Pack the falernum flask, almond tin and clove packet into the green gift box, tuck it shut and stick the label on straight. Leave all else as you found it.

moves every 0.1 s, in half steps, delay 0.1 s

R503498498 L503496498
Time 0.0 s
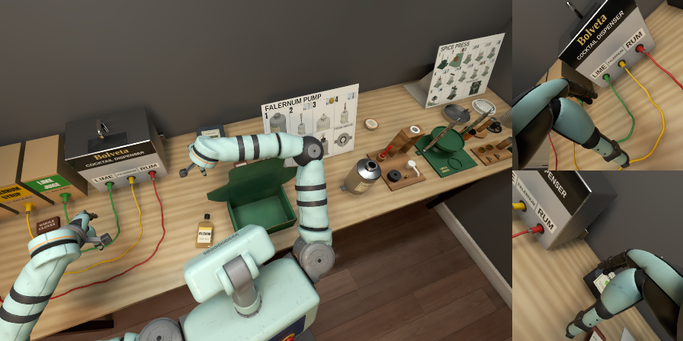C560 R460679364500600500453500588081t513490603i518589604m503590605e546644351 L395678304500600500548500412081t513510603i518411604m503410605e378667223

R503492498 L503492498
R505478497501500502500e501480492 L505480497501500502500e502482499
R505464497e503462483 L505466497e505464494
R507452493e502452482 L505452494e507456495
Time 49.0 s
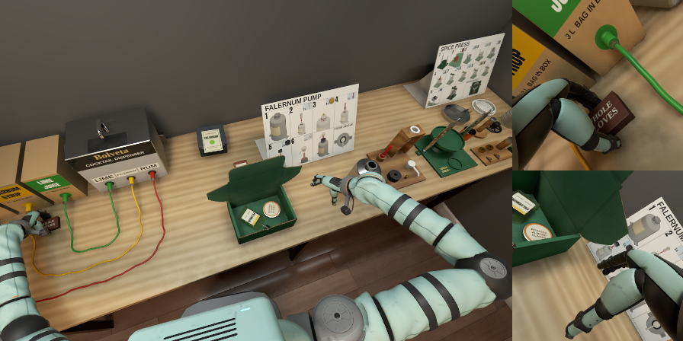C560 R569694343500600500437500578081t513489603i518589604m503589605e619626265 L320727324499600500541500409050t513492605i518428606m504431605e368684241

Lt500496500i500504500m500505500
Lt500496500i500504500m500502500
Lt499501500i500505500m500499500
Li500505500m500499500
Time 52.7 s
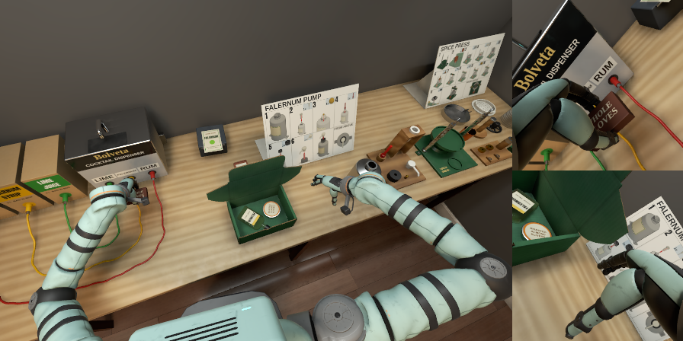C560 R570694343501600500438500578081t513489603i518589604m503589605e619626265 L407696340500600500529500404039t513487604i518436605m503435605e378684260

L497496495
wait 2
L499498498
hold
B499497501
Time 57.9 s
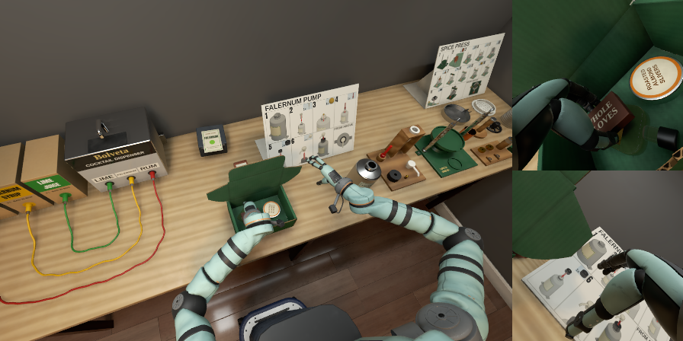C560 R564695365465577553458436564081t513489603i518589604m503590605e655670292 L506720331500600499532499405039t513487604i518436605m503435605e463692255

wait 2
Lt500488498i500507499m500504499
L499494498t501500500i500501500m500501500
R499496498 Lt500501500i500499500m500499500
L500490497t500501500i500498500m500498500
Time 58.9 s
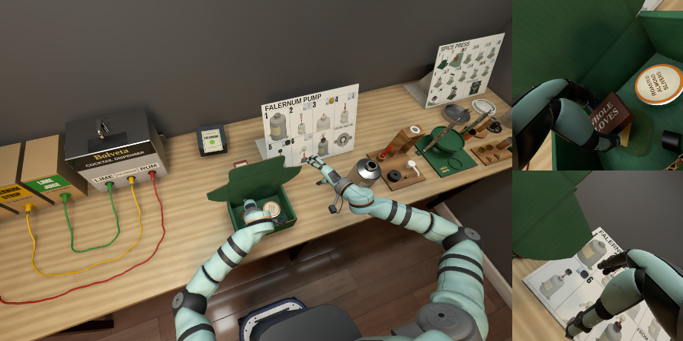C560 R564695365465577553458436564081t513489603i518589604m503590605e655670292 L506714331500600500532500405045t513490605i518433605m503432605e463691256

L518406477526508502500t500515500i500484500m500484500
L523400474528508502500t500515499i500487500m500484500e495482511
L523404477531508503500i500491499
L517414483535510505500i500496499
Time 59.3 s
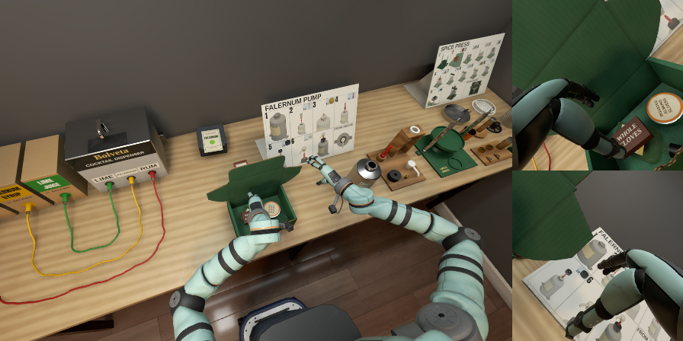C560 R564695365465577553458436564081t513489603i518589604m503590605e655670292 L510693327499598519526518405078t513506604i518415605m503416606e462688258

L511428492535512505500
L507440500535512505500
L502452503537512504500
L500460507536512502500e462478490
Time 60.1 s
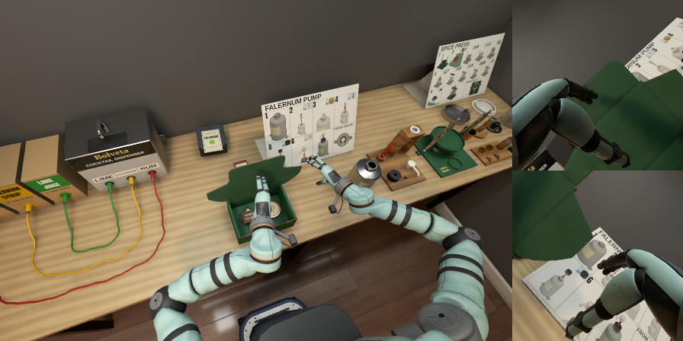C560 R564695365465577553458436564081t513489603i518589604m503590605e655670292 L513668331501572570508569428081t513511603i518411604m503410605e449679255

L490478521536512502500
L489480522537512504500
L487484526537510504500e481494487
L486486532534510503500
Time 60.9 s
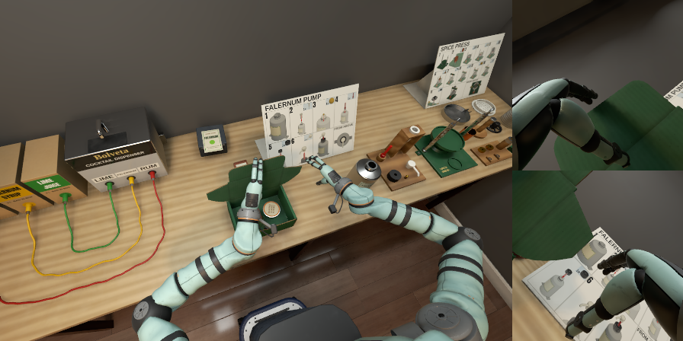C560 R564695365465577553458436564081t513489603i518589604m503590605e655670292 L509662343510535593496593465081t513511603i518411604m503410605e444678251

hold
hold
hold
hold
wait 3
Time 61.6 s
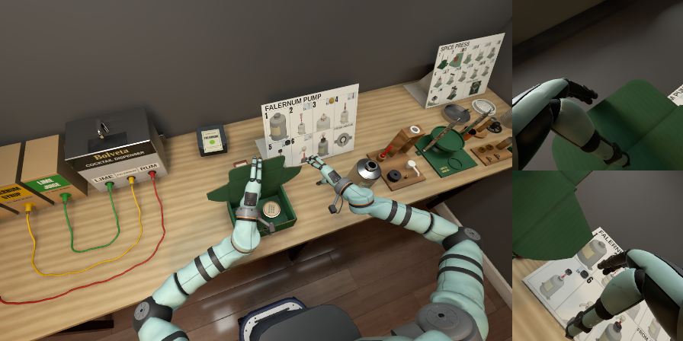C560 R564695365465577553458436564081t513489603i518589604m503590605e655670292 L509662344511534594496594466081t513511603i518411604m503410605e444679250

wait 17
L493502515
L487508531
L491514518
L498516497
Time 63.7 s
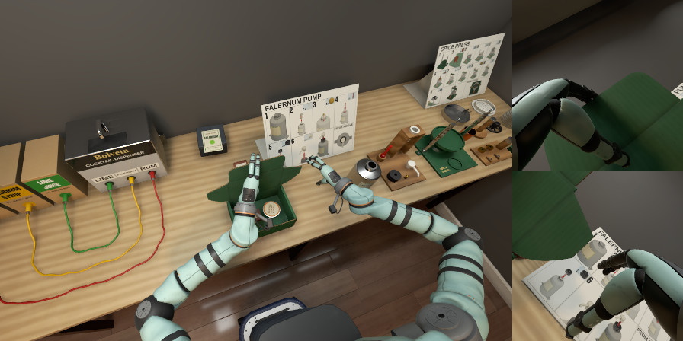C560 R564695365465577553458436564081t513489603i518589604m503590605e655670292 L507664348511534594496594467081t513511603i518411604m503410605e445679251

L506512477504500499500e500514490
L511510463509500499500e501520487
L513512459509500499500
L513518462509500499500i499506502
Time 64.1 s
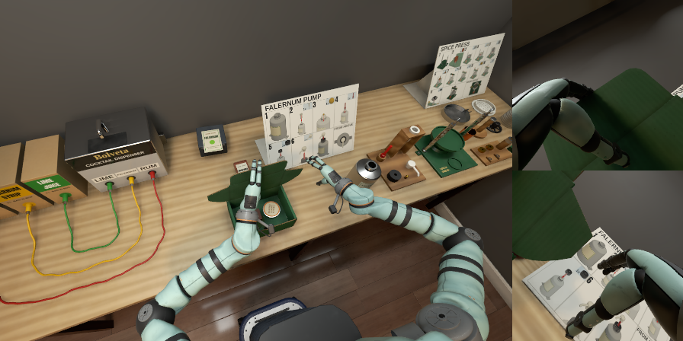C560 R564695365465577553458436564081t513489603i518589604m503590605e655670292 L509666343511529595496596471081t513511603i518406602m503410605e445682249

L511526463506502498500i499507503
L509532464502506499500i499510504
L507538468496512501500i499514506
L503544473490514502500i499518507e477494477
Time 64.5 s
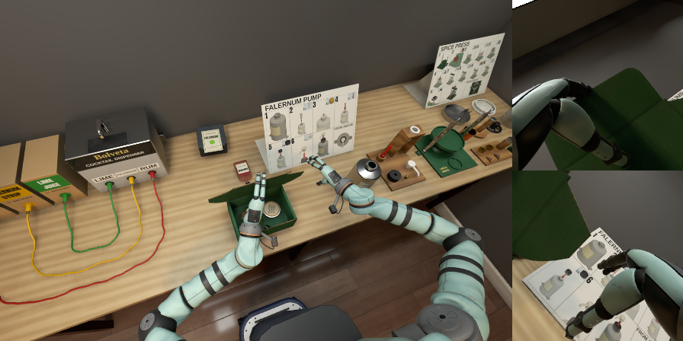C560 R564694364465577553458436564081t513489603i518589604m503590605e655670292 L512670334514526596496597475081t513511603i519400599m503410605e445688244

L493546476481516504500i498520508
L484542477475518506500i499516505
L484538477471520508500i498512503
L486532480470520509500i499506501
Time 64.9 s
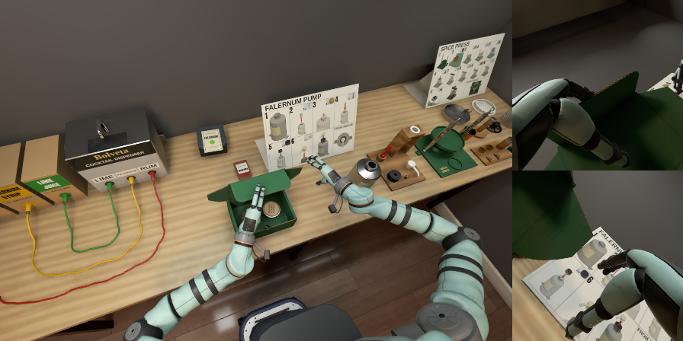C560 R564695365465577553458436564081t513489603i518589604m503590605e654670292 L511681329525540588489592461081t513511603i518418606m503410605e438685238

L486532490471520511500i499502500
L484532499474520511500i499499500
L483526504477516509500i499497499
L483516504483510507500i499496499
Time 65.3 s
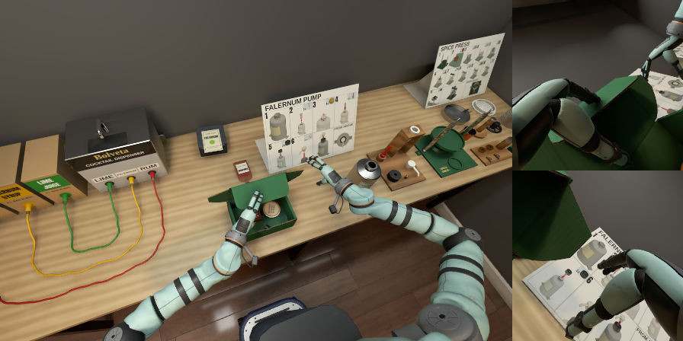C560 R564695365465577553458436564081t513489603i518589604m503590605e655670292 L508689328534560572474580446081t513511603i517419607m503406604e430672237

L482504481489506505500i500495499m500505501
L475492454i500494498m500506501e472470466
L469484434i500495498m500506501e465470446
L461486430497496500500i501495498m500506501
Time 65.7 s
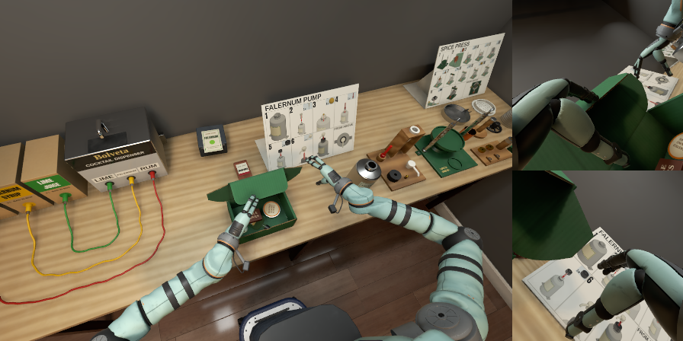C560 R564695365465577553458436564081t513489603i518589604m503590605e655670292 L503688319534564569471577443081t513511603i517415605m504409605e425665230

L440494449496486501500
L419504478491474501500i501496499
L407510504490470502500m499500500e485470464
L405514518490472502500m500498500e490472475
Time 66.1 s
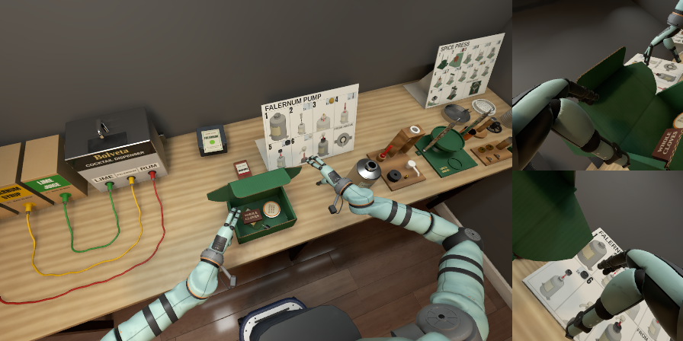C560 R564695365465577553458436564081t513489603i518589604m503590605e655670292 L489689313524568569479574436081t513511603i518413605m504413606e420661220

L404514523491470501500m500497499e493478483
L405512525490468502500m500498500
L413510536491468504500
L427508549492470503500
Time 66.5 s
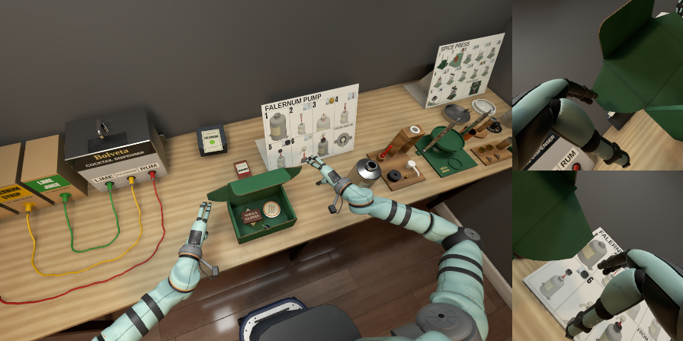C560 R564695365465577553458436564081t513489603i518589604m503590605e655670292 L467693319508573567494568427081t513511603i518411604m503411605e419655216

L448506548492476503500
L470504541494484502500
L487500524498492501500
hold
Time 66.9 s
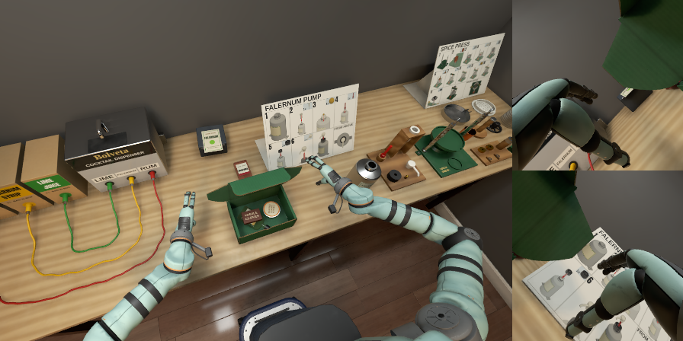C560 R563695365465577553457436564081t513489603i518589604m503590605e655670292 L456695329497577564504564423081t513511603i518411604m503410606e420656222

hold
hold
hold
hold
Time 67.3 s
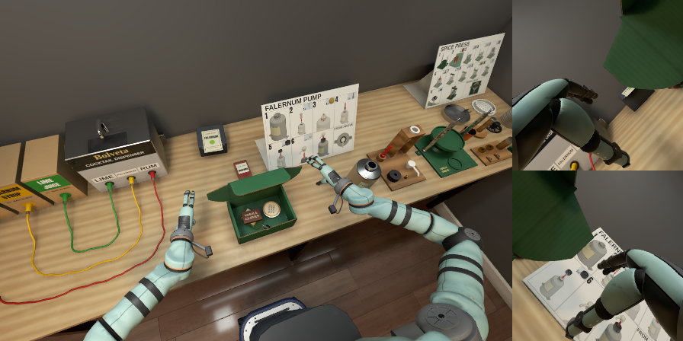C560 R564695365465577553458436564081t513489603i518589604m503590605e655670292 L456695329496577564504564424081t513511603i518411604m503410606e420656222

hold
L502498499
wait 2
R485498486503500500500 L520496498e505496518
R471500476 L539496500e508502526
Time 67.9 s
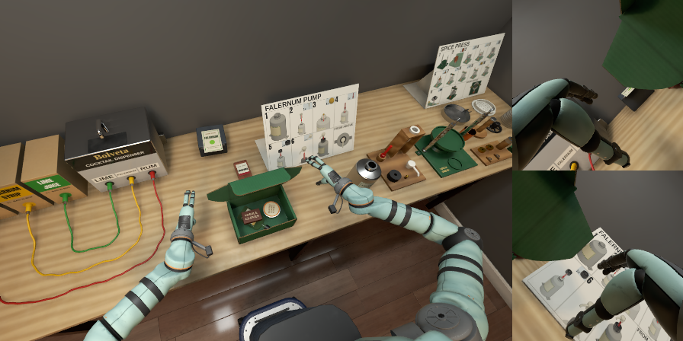C560 R563695364465577553458436564081t513489603i518589604m503590605e654671292 L457695329496577564504564424081t513511603i518411604m503410606e421656224

R471498472501498502500 L544498496e508510521
R475496468500492500500 L541496493500504500500e508512514
R489498464500482500500 L532496480500516500500e498500494
R502496457500474500500 L524496464500526500500
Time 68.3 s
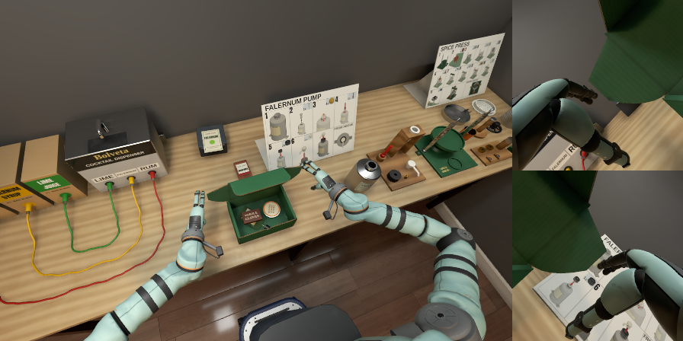C560 R557695359463576553456435562081t513489603i518589604m503590605e653673293 L465695329497577564503564424081t513511603i518411604m503410606e422657226

R502498454500468500500 L525498458500532500500
R494498453500464500500 L531496464500536500500
R486498456500462500500 L537498472500538500500
R479500463499462498500i503502500 L539500483500538500500i503498500
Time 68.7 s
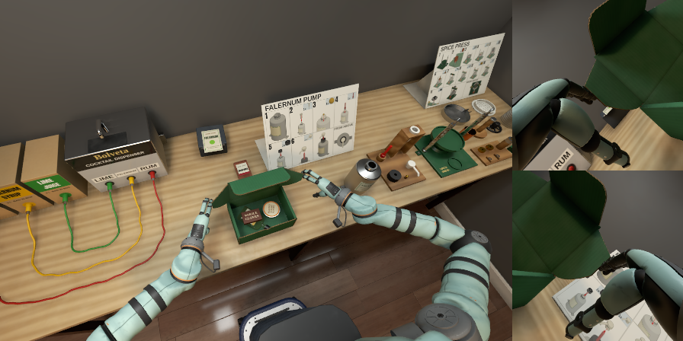C560 R557695350452576544444435551081t513489603i515588604m503590605e658668289 L471695321512576564486565425081t513511603i516412605m503410606e419655220

R475500471499462498500i504502500 L535500490498538501500
R472498478500464500500 L532498497498536501500i503499500
R470496485500464500500 L534496503500536500500
R468496488499466498500 L534496510500534500500i502497499
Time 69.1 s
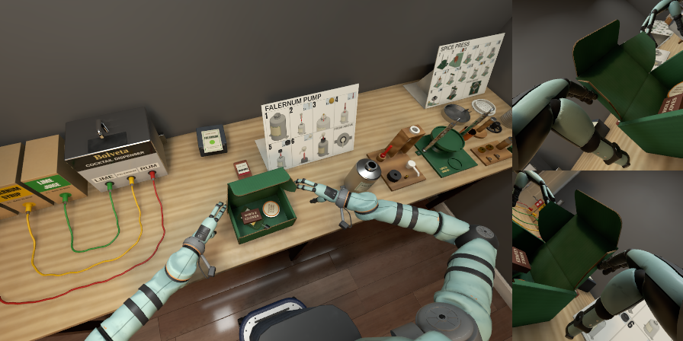C560 R552695343442576529432435533081t513489603i518588605m503590605e658662292 L480695319528577557466564431081t513511603i517412605m503410606e420656220

R472496495499472498500i501503499 L525498512500528500500
R483496500500480500500 L514496510500520500500
R511496509500490500500 L487496502499510498500
R541496520 L457496494500504500500
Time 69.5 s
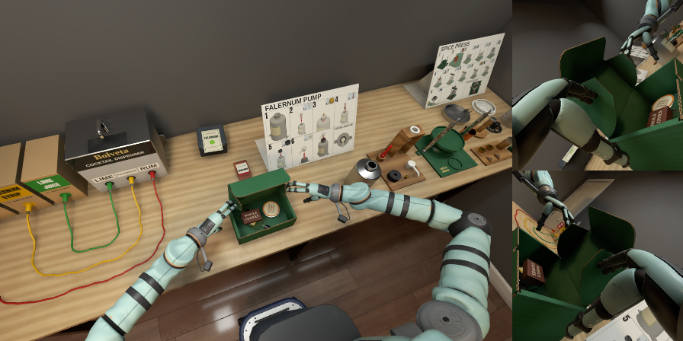C560 R546695342437576515426435518081t513489603i519590604m503590605e652655298 L485695321540577550451564440081t513511603i519410604m503410606e421660224

R557496529 L437496490
R559496532 L433496491499500498500
R545492532487498499500i499500500 L443496498490500492500i499500500e499504488
R522484531474498498500i499499500 L461492507481502487500i499501500
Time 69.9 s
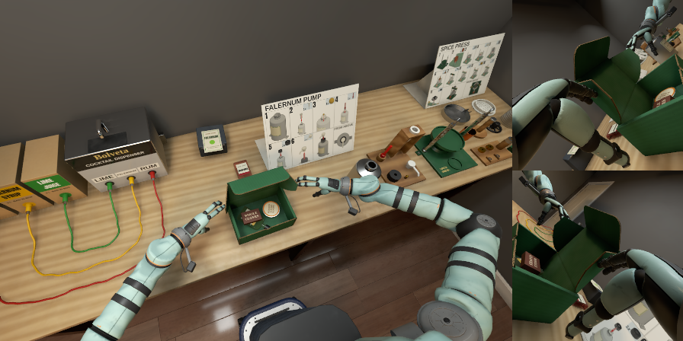C560 R556695348437576515426435517081t513489603i519591604m503590605e655653296 L473695320541577549451564441081t513511603i519410604m503410606e420661218

R494472523469498497500 L485486518473502482500
R474466516467496498500 L504482524472502481500i499501500
R469468512466496497500 L517478527472504481500
R471474511464498498500 L521476527470504482500
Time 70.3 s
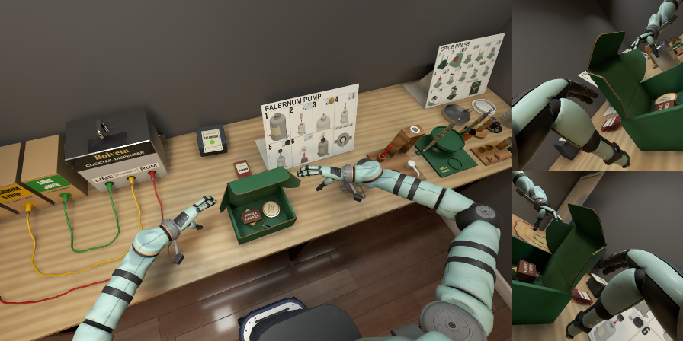C560 R556690353438578496424441529081t513489603i518589604m503590605e650645301 L469693323552578534458558430081t513511603i518411604m503411606e421657224

R475480510466498500500 L520476525470502482500
R480486509467496498500 L517478525472502481500
R482488510467496498500 L513478525472504481500
R481488511464498498500 L510480525472504481500
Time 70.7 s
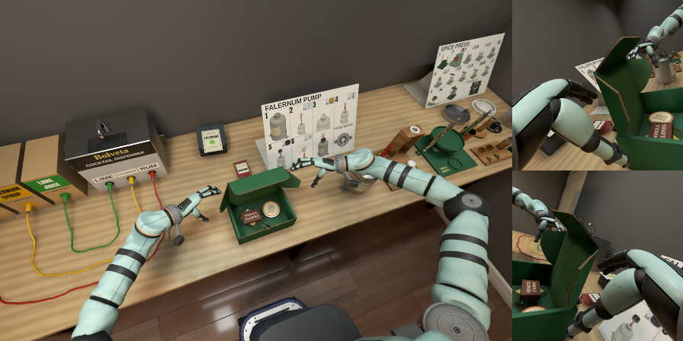C560 R550686355440574470422454543081t513489603i518590604m503590605e638641308 L474688330567574512465545418081t513511603i518411604m503411606e426652237

R479488512464498498500 L510482522473502482500
R478486510467496498500 L510480522473502482500
R475486510467496498500 L513480522472502481500
R474486508468498500500 L513482522475502481500
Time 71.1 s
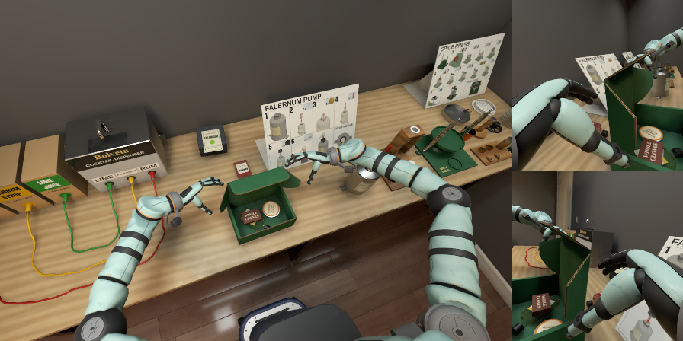C560 R545683358442564449420468551081t513489603i518590604m503590605e627641312 L477684335577564495468531411081t513511603i518411604m503411606e431651247

R477488506476498500500 L510486518481502487500
R483490504483500500500 L510490510486502490500
R492492499490500500500 L505492504492500496500
L503494498
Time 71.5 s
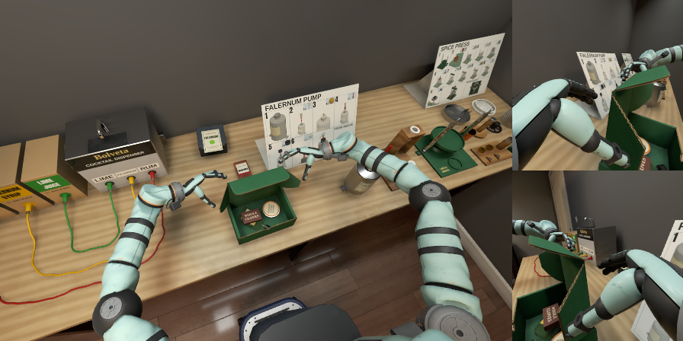C560 R541681359443555439420478555081t513489603i518590604m503590605e621643314 L479681338583554485469522407081t513511603i518411604m503411606e436651252

L502496496500500500500
hold
R502498499 L500498497
hold
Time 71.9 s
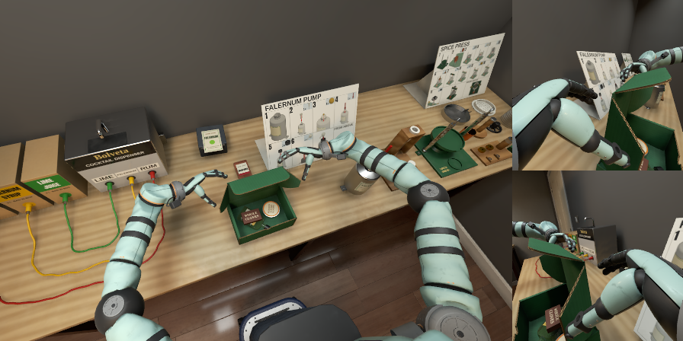C560 R541681359443554438420478555081t513489603i518590604m503590605e620643314 L479681339583554484469521407081t513511603i518411604m503411606e436651253

hold
hold
hold
L501496494
R504498495 L501496494
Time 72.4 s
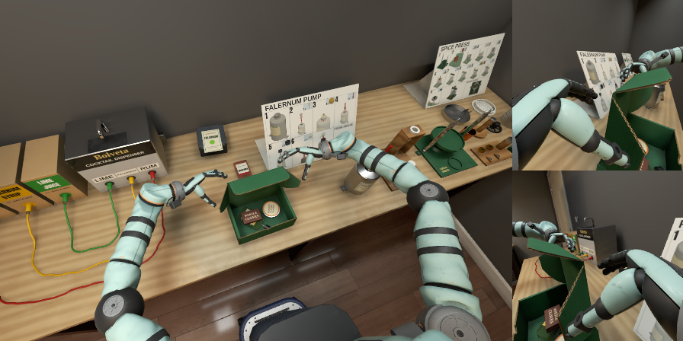C560 R541681359443554438420478555081t513489603i518590604m503590605e620643314 L479681339583554485469521407081t513511603i518411604m503411606e436651252

hold
L502496496
R500496497
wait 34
R482496491500498500500t500505502i499491502m500495500 L518496497502498499500t499491502i500508502m500505500
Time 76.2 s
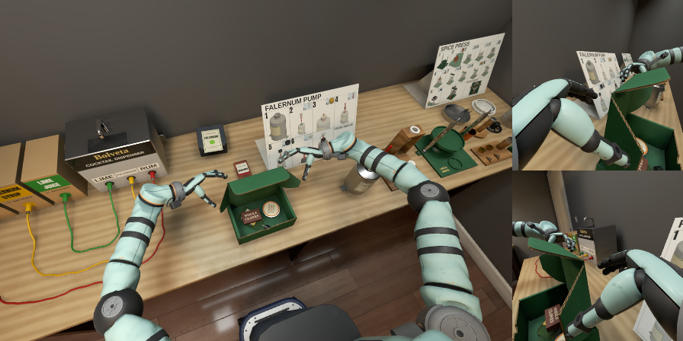C560 R541681359443554438420478555081t513489603i518590604m503590605e620643314 L479681338583554485469521407081t513511603i518411604m503411606e436650252

R464496484500496500500 L537496496502496499500
R462496477m500495500 L541496496i500507501
R466496472t500506500m500495500 L538496495m500504500
R471496472t500504501m500499500 L540496494t501499500i500499500m500499500
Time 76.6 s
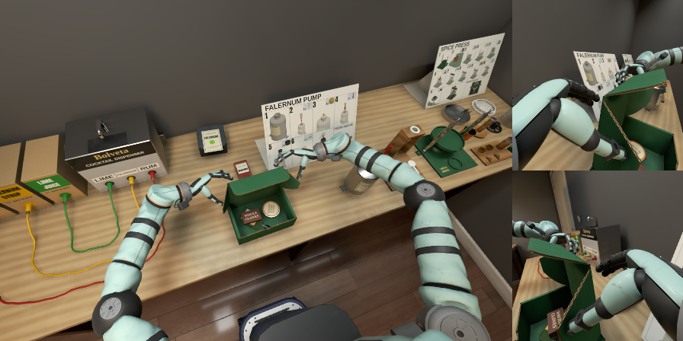C560 R535681356444554437418479554078t513493604i517581606m503585605e618643315 L485681338583553486471521407075t512504604i518419606m503415605e435651251

R473496472503500500500t500511502i500494501m500498500 L539498493503500500500t501493501i500502501m500502500
R482498471509500503500t501519502i500488501m500495500 L529500485512498504500t501485501i500508501m500504500
R494500470516500506500t501523501i500486500m500493500 L517500476522498507500t501491501i500506501m500503500
R503502466526500509500t501512500i500494500m500497500 L512502468528500509500t501496500i500503500
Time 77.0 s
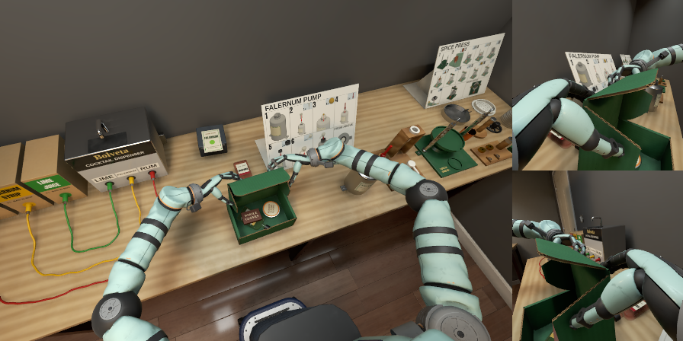C560 R529681351444555439419476553066t512500606i517576606m503582605e619641314 L492681337583555489471525408067t512499605i517421606m503417605e434651250

R510506462532500512500t500500499 L512508465532500512500t500498500i500502500m500501500
R513510462534500513500t500495499i500500499m500499500 L512510465534500513500
R514512464534498513500t500497499 L512512465534502513500t500497500
R512516465535498512500t500501500i501498500m500498500 L512516468534502510500i500502500m500501500
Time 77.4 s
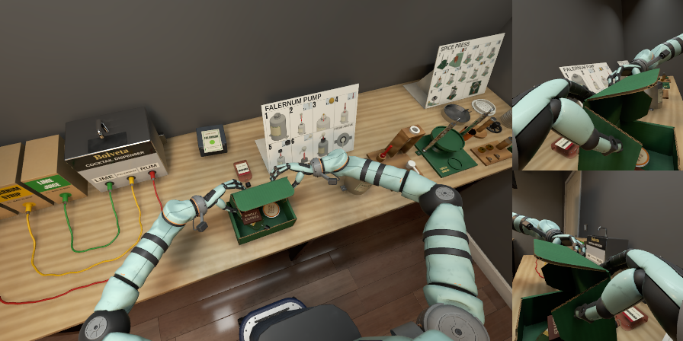C560 R531684343438564454422456544056t512506605i517572606m503578605e632645311 L495684330576564505468546417062t512496605i517423606m503420605e428656241

R510518466535500512500t500503500m500498500 L513518469534500510500t500498500i500502500
R510520469535500512500t500502500 L511520470532500512500t499500500i500501500
R510524469534498513500t500500499i500498500 L509522472532500512500
R509526472534498513500t500499500 L509524474534500510500t499501500i501500500
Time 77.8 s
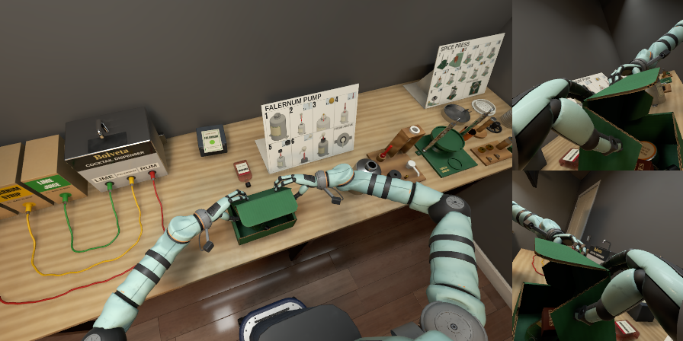C560 R534688337432568473427438529056t513506605i518573606m503575605e640654306 L497689324570568523462562431062t513496605i517424606m503420606e426665233

R507526475532500512500t500499500i500499500 L508522477531502510500t500501500i500499500m500499500
R505522479527500511500t500499500m500501500 L507518483526500509500
R504518485519498506500 L505514487517500507500
R501508492512498496500 L497498492505502511500t501504499i500496499
